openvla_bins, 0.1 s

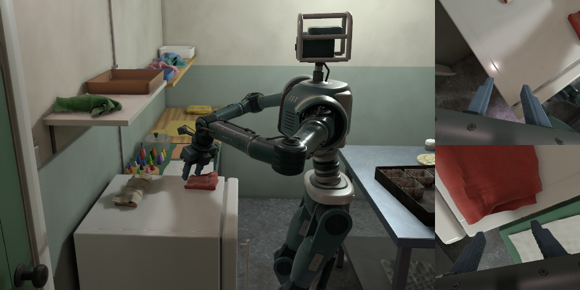R -52 99 1981, 0 95 31, -97 -7 21, 71. L -88 98 1432, -28 76 59, 75 -21 63, 43. Base. Camera 773, 0 -95 -32

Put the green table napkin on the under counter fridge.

129 122 126 128 137 131 156 125 112 122 128 119 125 119 128 128 128
